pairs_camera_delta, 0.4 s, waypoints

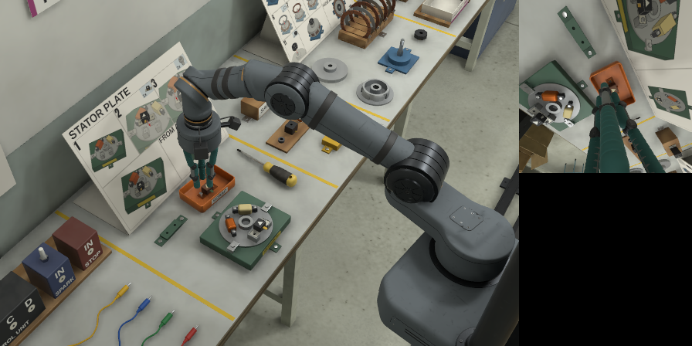R -140 17 1607, -1 68 73, -92 -29 26, 21. Base. Camera 1274, 1 -68 -73

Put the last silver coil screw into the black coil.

position x=-15 y=+21 z=+34 rotation rx=+0.4 ry=-9.4 rz=-9.4 | base forward=+0 left=+0 turn_left=+0.0
